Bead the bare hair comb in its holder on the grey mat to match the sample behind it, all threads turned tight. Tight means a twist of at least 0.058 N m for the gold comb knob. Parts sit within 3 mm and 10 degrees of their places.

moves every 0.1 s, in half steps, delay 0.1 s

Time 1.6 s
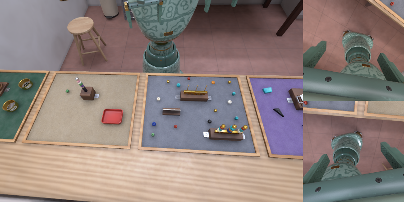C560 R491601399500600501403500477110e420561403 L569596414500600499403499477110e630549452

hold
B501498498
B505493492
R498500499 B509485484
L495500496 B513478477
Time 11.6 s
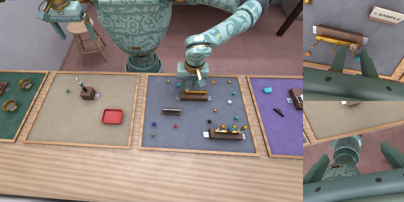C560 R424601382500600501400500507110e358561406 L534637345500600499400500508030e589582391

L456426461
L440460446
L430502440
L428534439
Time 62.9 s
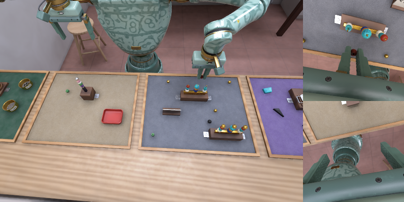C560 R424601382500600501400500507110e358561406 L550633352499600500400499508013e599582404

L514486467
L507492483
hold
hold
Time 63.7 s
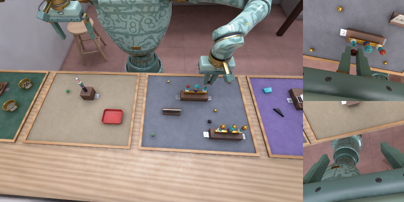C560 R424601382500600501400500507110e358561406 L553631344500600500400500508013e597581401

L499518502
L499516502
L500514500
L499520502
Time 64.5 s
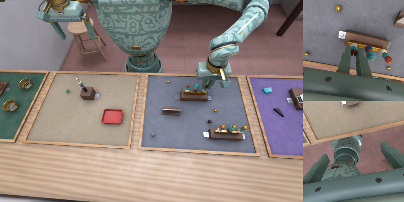C560 R424601382500600501400500507110e358561406 L553639344500600500400500508013e597585401

L500500500500500500517
hold
hold
hold
L499486502
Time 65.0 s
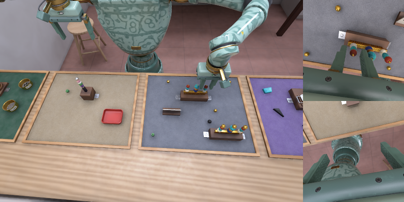C560 R424601382500600501400500507110e358561406 L553639344500600500400500508030e597585401

L499466502
L507444505500492500500
L520422509500480500500
L541440522500472500500
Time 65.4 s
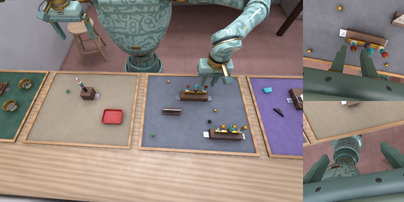C560 R424601382500600501400500507110e358561406 L553632344500600500400500505030e597582401

L565492537500468500500
L580534543500464500500
L581554544500464500500
L578560542501466498500
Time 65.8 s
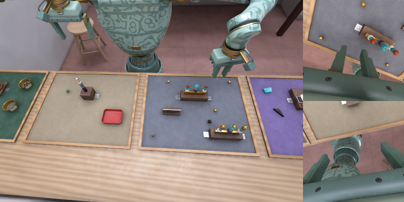C560 R424601382500600501400500507110e358561406 L566628351500600499402499481030e604582412

L577562544501466498500
L574562540500466500500
L569564538500466500500
L555558530500472500500
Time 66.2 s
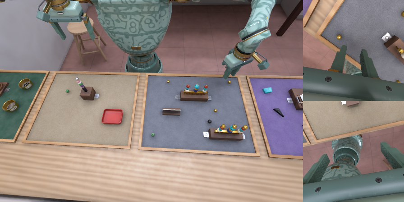C560 R424601382500600501400500507110e358561406 L585644361500600500412499453030e610589430

L533546519500484500500
L516528509501492498500
L505512504
hold
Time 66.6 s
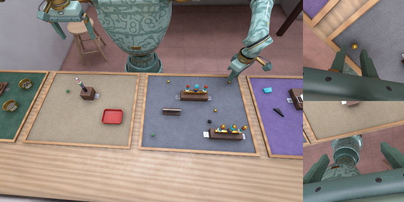C560 R424601382500600501400500507110e358561406 L592652364500600500418500443030e611590433

hold
hold
L494514498
L492528499
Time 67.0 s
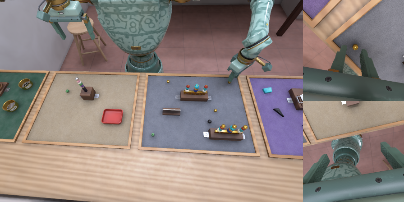C560 R424601382500600501400500507110e358561406 L592653364500600500418500443030e611590433

L494532499
L497530501
L501518503
L500504500
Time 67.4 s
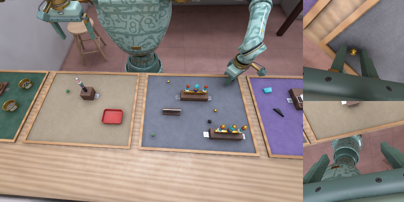C560 R424601382500600501400500507110e358561406 L591660364500600500418500443030e610591432

hold
hold
L500498500499500502470
hold
L499500502500500500500
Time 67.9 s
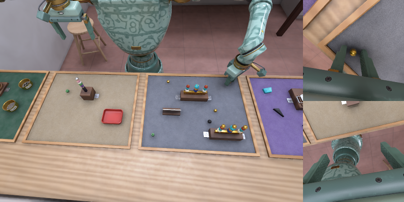C560 R424601382500600501400500507110e358561406 L591660364500600500418500443015e610591432

L499500502
L499496502
L498480499
L494462498500498500500
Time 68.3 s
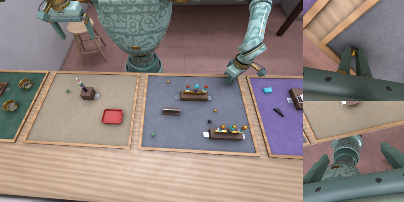C560 R424601382500600501400500507110e358561406 L591659364500600500418500443012e610591432

L482444492500488500500
L470432485500474500500
L456432475500468500500
L444440469501466498500
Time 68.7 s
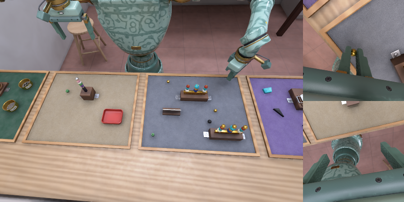C560 R424601382500600501400500507110e358561406 L586647361500600500426500433012e610589430

L436448466501466498500e485478444
L433456465500466500500e481472442
L429462463499464502500
L427468462500464500500
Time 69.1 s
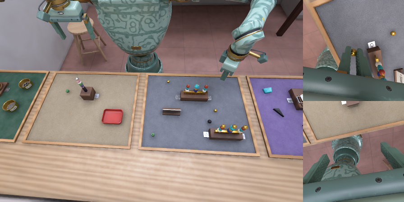C560 R424601382500600501400500507110e358561406 L569635353500600500449500414012e605584415

L429472463500466500500
L433476465498468499500
L446482473497478501500
L462488482499488502500
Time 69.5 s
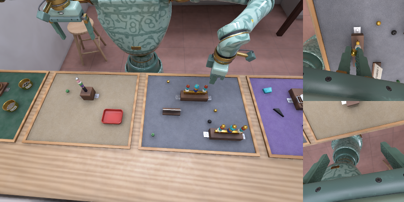C560 R424601382500600501400500507110e358561406 L556630346500600500468500405012e599579405

L482494492
L494498498500498500500
hold
hold
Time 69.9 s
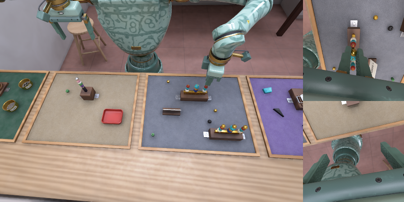C560 R424601382500600501400500507110e358561406 L553629344500600500472500404012e596578401

L501510503
L501520503
L501522503
L502518501
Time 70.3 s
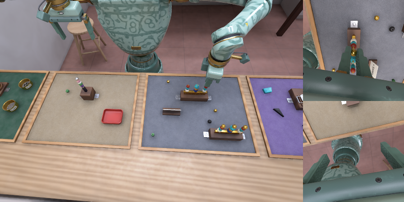C560 R424601382500600501400500507110e358561406 L553632344500600500472500404012e597579401

L499512502
L499508502498508499500
L499504502500546500500
L500502500501588503500
